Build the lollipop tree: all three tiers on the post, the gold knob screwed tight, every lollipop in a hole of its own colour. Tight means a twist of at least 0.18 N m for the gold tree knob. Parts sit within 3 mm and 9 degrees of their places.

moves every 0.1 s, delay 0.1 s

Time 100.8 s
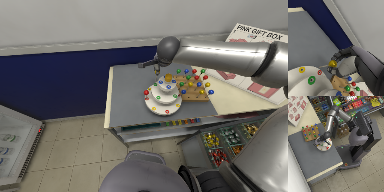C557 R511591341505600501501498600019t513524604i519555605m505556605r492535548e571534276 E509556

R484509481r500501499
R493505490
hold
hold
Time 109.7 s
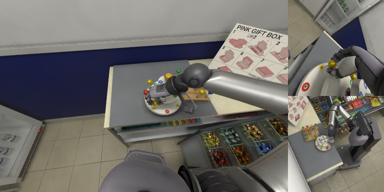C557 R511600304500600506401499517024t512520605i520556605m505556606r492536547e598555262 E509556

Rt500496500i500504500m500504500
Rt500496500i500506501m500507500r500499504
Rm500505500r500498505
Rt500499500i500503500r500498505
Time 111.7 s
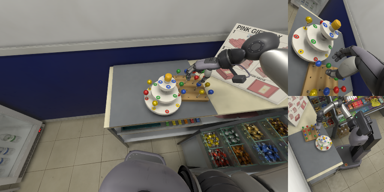C556 R559588331500600501417499556034t512516604i520562605m505563606r492534555e603559251 E509556

R540521556500514499500
R537529552500514499500
R530534543500513499500
R520534529500511500500e494511519
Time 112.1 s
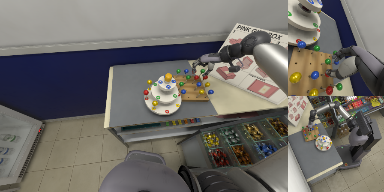C557 R571596347500600500426500568034t512516604i520562605m505563606r492534555e599559261 E509556

R510527516500508500500e498511510
R504516507
hold
hold
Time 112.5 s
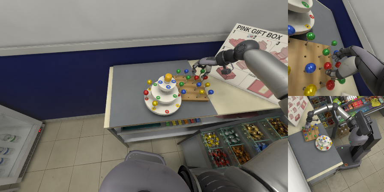C557 R574603352500600500431500572034t512516604i520562605m505563606r492534555e599562263 E509556

hold
hold
R498506499503500498500
R498512498506500498500
R499516498506500498500
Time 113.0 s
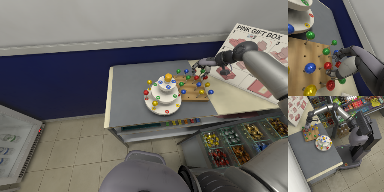C557 R574605352501600502431499573034t512516604i520562605m505563606r492534555e600563262 E509556

R499514498t500504500i500496500m500495499
R499510499t500505500i500495500m500494499
R499507500t500505500i500495500m500494500
Rt500504500i500495500m500495500
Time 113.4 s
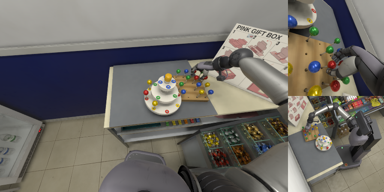C557 R574609352502600506431497573025t512520604i520558605m505557605r492534555e601564261 E509556

Rt500504500i500495500m500495500
Rt500499500i500495500m500499500
R499498499t500502500i500499500m500499500
R499490499t501508498i499498499m500497499r500500499
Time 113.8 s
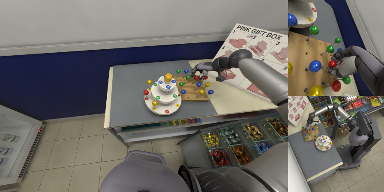C557 R574610352502600506431497573022t512520605i520554606m505555606r492534555e601564261 E509556

R498479498500499500500t501514497i499497499m500495498r500500497
R495465498499494500500t501514496i499495498m500494497
R490456497498488500500t501513496i499493498m500493497r500500497
R480455496498482500500
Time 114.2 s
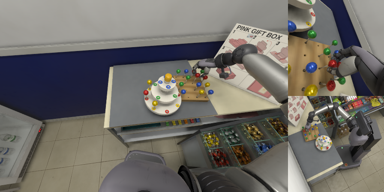C557 R573601351501600505428498569019t513523604i520555605m506555605r492534552e599562262 E509556

R471459495498478500500t501513497r500500498
R460466494497477500500m499493498r500500498e484490520
R453472493497476500500
R446478493497476500500r500500498
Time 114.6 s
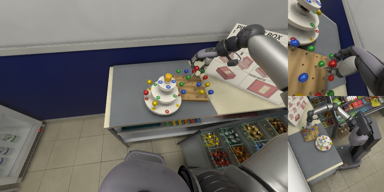C557 R563589350500600502413499549019t513523604i520554605m505554605r492534550e595557268 E509556

R441482492497476500500
R438486492497476500500
R437490492497476500500r500501499
R438496492497476500500
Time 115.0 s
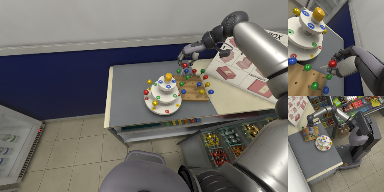C557 R544584347500600499403501524019t513523604i520554605m505554605r492534548e587554276 E509556

R440502492497476501500e472502526
R445513492498477501500e475508525
R453524493498478501500r500501499
R466528495498481501500
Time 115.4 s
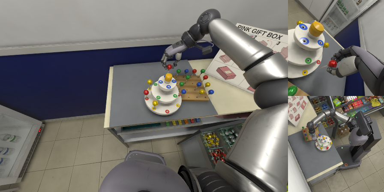C557 R526587345501600497400500498019t513523604i520554605m505554605r492535548e579555284 E509556

R479526497498485500500
R490518498499491500500
hold
hold
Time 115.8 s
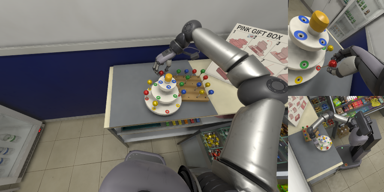C557 R521594344501600495401500485019t513523604i520554605m505554605r492536547e575558287 E509556

hold
hold
R499502500499500501500
R499505500498500501500
R499508500498500501500
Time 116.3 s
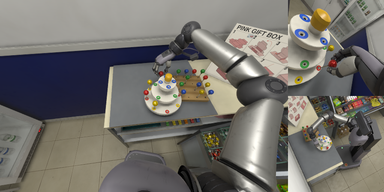C557 R521595345500600495401499485019t513523604i520554605m505554605r492536547e575559288 E509556

R499509499
R499510499
R499510498t500510498i500495499m500495498
R499508498t500503499i500498499m500498499
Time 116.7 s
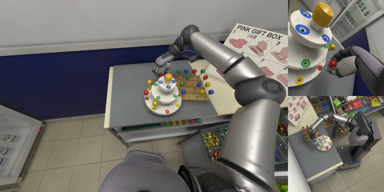C557 R521598344499600493401498485019t513522605i520554605m505554605r492536547e575561288 E509556

R499506499t500499500i500501500m500501500
Rt500498500i499502500m500502500
Rt500497500i500504500m500503500
R499500499t500496500i500505500m500504500
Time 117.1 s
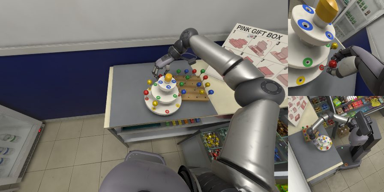C557 R521600344500600493401498485024t512520605i520556605m505556606r492536547e576561288 E509556

Rt500496500i500506500m500506500r500499504
Rr500498505
Rr500498505
Rr500500504
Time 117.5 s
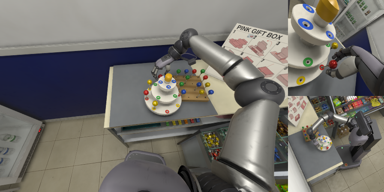C557 R521600344500600493401498485033t512516605i520562605m505562605r492534551e576561288 E509556

Rr500500503
hold
Rr500500501
Rr500500501
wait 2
R499489499500501500500
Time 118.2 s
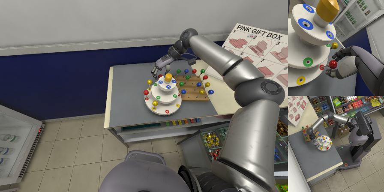C557 R521600344500600493401498485034t512516605i520563605m505562606r492534555e576561288 E509556

R501477500500503500500
R508465503501509500500
R518460507501516499500
R534466512501522499500
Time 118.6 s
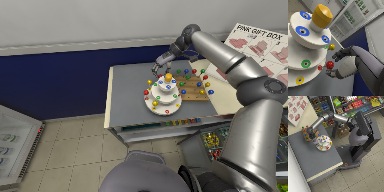C557 R522593345499600493401499490034t512516605i520563605m505562606r492534555e577557286 E509556

R547476517501524499500e516493485
R556491520502525499500e519501486
R560502522502525499500
R561511522502526499500
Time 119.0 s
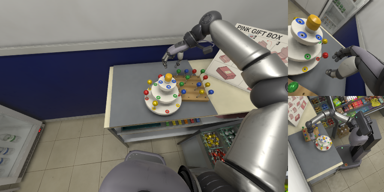C557 R540587351498600495402499520034t512516605i520563605m505562606r492534555e582556281 E509556

R561515522502526498500
R560519522502526498500
R559521522502526498500
R555525520502526498500
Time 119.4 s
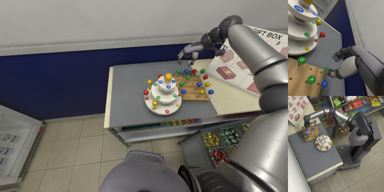C557 R559592359499600498412500547034t512516605i520563605m505562606r492534555e586558279 E509556

R550527518502525498500
R538527513502521499500
R525524509502516499500
R512516504501510499500
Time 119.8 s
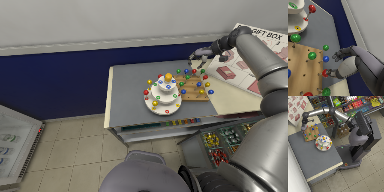C557 R573601364499600499426500568034t512516605i520563605m505562606r492534555e589561277 E509556

hold
hold
hold
R499499499
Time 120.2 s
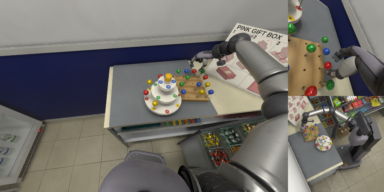C557 R575603365500600500429500571034t512516605i520563605m505562606r492534555e589562276 E509556

hold
R499503499502500500500
R498509498504500499500e508507494
R498514498505500499500
R499514498
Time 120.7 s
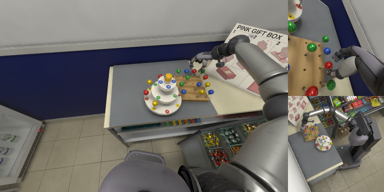C557 R575606364501600503429499571034t512516605i520563605m505562606r492534555e591563275 E509556

R499512499t500506500i500495500m500495500
R499508499
Rt500505500i500495500m500494500
Rt500505500i500495500m500494500
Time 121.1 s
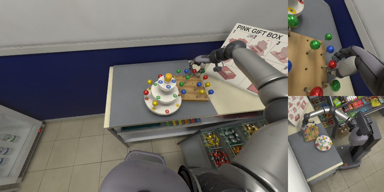C557 R575609364501600505429497571023t512521605i520557605m505557606r492534555e592565274 E509556

Rt500505500i500495500m500494500
Rt500500499i500495500m500500499
R499494499t501504499i500499500m500498499
R499484499t501510498i500498499m500496498r500500499
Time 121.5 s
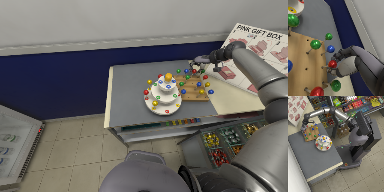C557 R575609364501600505429497571022t512521605i520554606m505556605r492534555e592565274 E509556

R497471491500497500500t501514497i499496498m500494498r500500497
R493461477501492500500t501510497
R488461459500487500500i499496499r500500498
R484468444500484499500r500500498
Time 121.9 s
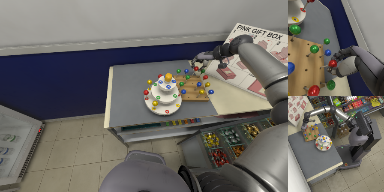C557 R573599359501600505425497566020t513523604i520555605m505555605r492534553e595560269 E509556

R482478434500484499500r500500498e527499453
R479485429500484500500t500511498i499495499m500494498r500500498e527507449
R476490428500484500500t500512497i499494498m500493497r500500498
R471492429499483500500t500513497r500500498
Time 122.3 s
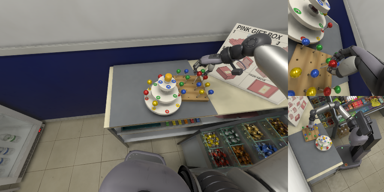C557 R567593338500600506414497552020t513523604i520555605m505555605r492534550e603561254 E509556

R464494433499483499500r500501498
R457496437499483500500m500493498
R450498443499483500500r500501499
R443499450499483500500
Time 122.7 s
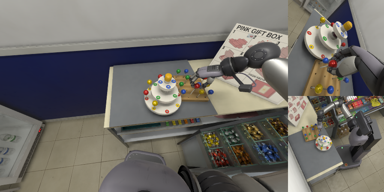C556 R555592317500600505406498535019t512523604i520554605m505555605r492535548e606563243 E509556

R438501456500483500500
R435502461500484500500r500501499
R441505466500485500500
R452507473499487500500
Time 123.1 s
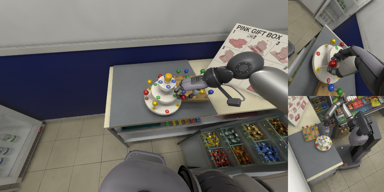C556 R535592304500600506402499518019t512523604i520554605m505555605r492536547e606561245 E509556

R467507482499491500500
R481505490
hold
hold
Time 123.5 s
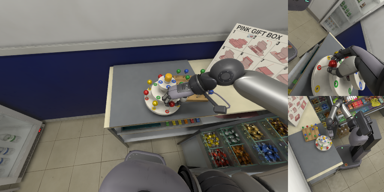C557 R527594300500600505400499510019t512523604i520554605m505555605r492536547e604559248 E509556

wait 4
R499500501
hold
hold
hold
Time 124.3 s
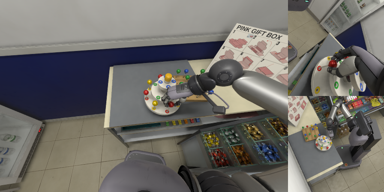C556 R527595300499600505400499510019t512523604i520554605m505555605r492536547e604559248 E509556

hold
R499502500501500500500e500504501
R499504500502500499500e501505500
R499507500
R499509500
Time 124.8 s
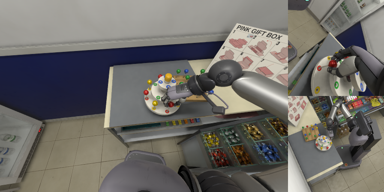C556 R527595300500600506400499510019t512523604i520554605m505555605r492536547e605560248 E509556

R498510500
R499510501t501510497i500496499m500495498
R499509501t500503500i500499500m500498500
R499507500t500499500i500501500m500501500
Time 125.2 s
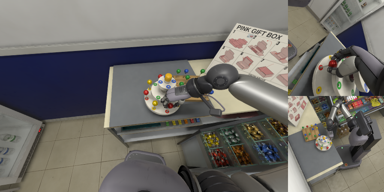C556 R527599300500600507400500510020t512523604i520554605m505555605r492536547e605561248 E509556

Rt500498500i500502500m500502500
Rt500497500i500503500m500503500
Rt500496500i500504500m500504500
Rt500495500i500505500m500506500r500499504
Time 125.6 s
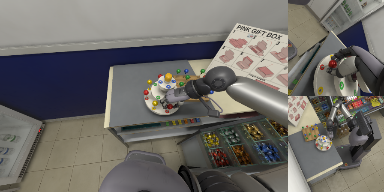C556 R527600300500600506400500510027t512519605i520558605m505559606r492536547e605562248 E509556

hold
Rm500502499r500499505
Rt501500499i500501500r500499504
R499494500t501500500i500501500r500499504
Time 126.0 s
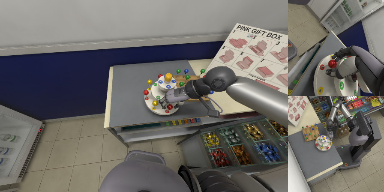C556 R527600300500600506400500510034t512516605i520562605m505563605r492535552e605562248 E509556

R499486500
R506476504500503500500
R519470511499508500500
R535472520499513500500
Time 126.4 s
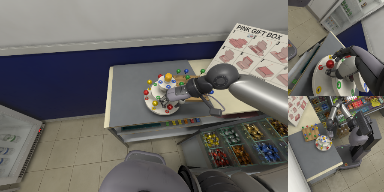C557 R528596301500600506401500511034t513516605i520562605m505562605r492534555e605560247 E509556

R547483527498515501500
R554496531498517501500
R556507533498517500500
R556514533498517500500
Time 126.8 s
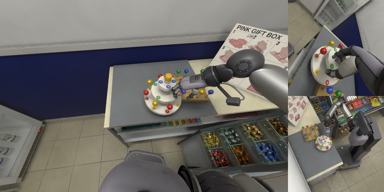C556 R543590309500600505404499528034t513516605i520562605m505562605r492534555e606562243 E509556

R556519532498516500500
R555522532498516500500
R554523531498516500500
R547523527498515500500
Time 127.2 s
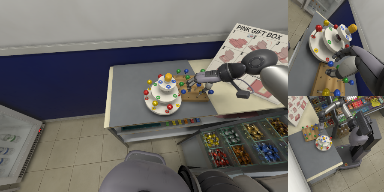C556 R563597321500600501412499547034t513516605i520562605m505562605r492534555e607565242 E509556

R537520521499513500500
R524515514499509499500
R512508507
hold
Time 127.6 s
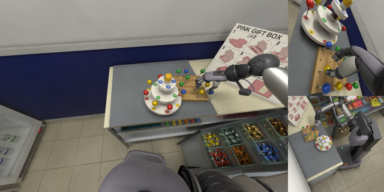C557 R573603326500600500417500556034t513516605i520562605m505562605r492534555e607566243 E509556

hold
R499500500
hold
R499501500
R499506499503500499500
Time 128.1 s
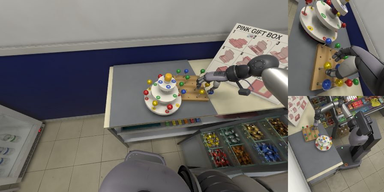C556 R574603327500600500418500557034t513516605i520562605m505562605r492534555e607566243 E509556

R499512499505500498500
R499515499
R499514499503500499500t500505500i500496500m500497500
R499510500m500496500
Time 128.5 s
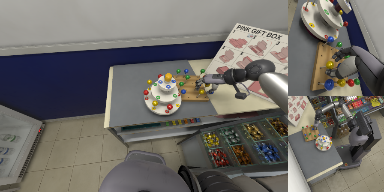C556 R574608327502600504418499557033t513517605i520562605m505562605r492534555e607568241 E509556

R499506500t500505500i500495500m500496500
Rt500505500i500496500m500496500
Rt500505500i500496500m500496500
Rt500502500m500496500
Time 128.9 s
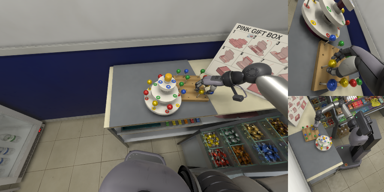C556 R574609327502600505418499557022t513522605i520557605m505557605r492534555e607568241 E509556

R499498500t500499500i500501500m500498501
R499491499t500506498i499498499m500499499
R497481500t501512497i499496499m500498499r500500498
R487469503499499500500t501513497i499494499m500496498e498495508
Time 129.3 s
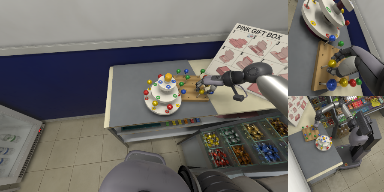C557 R574607326502600505418499557021t513523604i520557605m505556605r492534555e607567241 E509556

R474461508498498500500t501511497r500500497e494487520
R460461514497497500500i499493498m500495498
R450465519496496500500r500500498
R443471521496496501500r500500498
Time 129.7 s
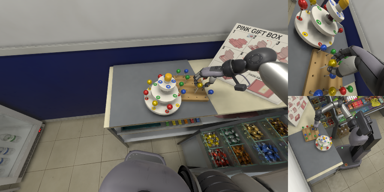C556 R564595330502600502416500555020t513524604i520556605m505556605r492534552e605562249 E509556

R440476522496496501500t501511497r500500498
R440487522496496501500t501512497r500500498
R442498522496496501500r500500498e475489541
R453509517497496501500m499495498r500501498
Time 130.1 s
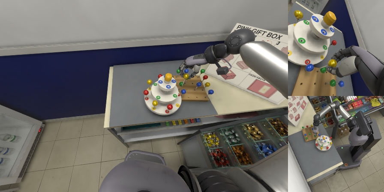C557 R543590338501600496414502550020t513524604i520556605m505556605r492534549e597555263 E509556

R467515512498497500500
R482513506499498500500
hold
R496502500r499501499
